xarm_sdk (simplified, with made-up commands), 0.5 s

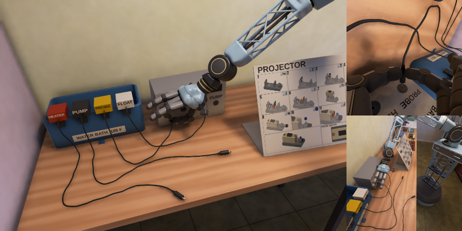R 818 -166 58, 60 38 -70, 43 59 69, 4, tips 0 -16 158, 30 95 176, 0 11 161, -30 96 176. Camera 403 504 617, 42 -71 -56, -88 -47 -7
arm.set_servo_cartesian([818.0, -166.4, 58.3, 135.6, 10.8, 133.3])
arm.set_gripper_position(21)
arm.move_thumb(0.0, -16.3, 158.5)
arm.move_index(30.3, 95.4, 176.3)
arm.move_middle(0.0, 10.9, 160.5)
arm.move_ring(-30.3, 95.8, 176.0)

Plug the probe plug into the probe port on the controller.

arm.set_servo_cartesian([826.8, -176.4, 57.5, 135.9, 12.3, 135.0])
arm.set_gripper_position(0)
arm.move_thumb(0.0, -0.4, 148.4)
arm.move_index(30.3, 95.2, 176.4)
arm.move_middle(0.0, -13.7, 143.1)
arm.move_ring(-30.3, 95.9, 176.0)
